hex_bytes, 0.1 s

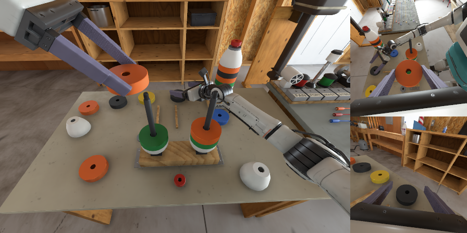R 32 414 597, -53 43 73, 81 0 59, 110. L -103 148 263, 64 77 7, 10 0 -99, 88. Base. Head 0 46. Camera 489, 0 72 69, 100 0 0

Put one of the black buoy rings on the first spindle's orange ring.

80080080080080080024785882D85E7BF80584966F800800800800800
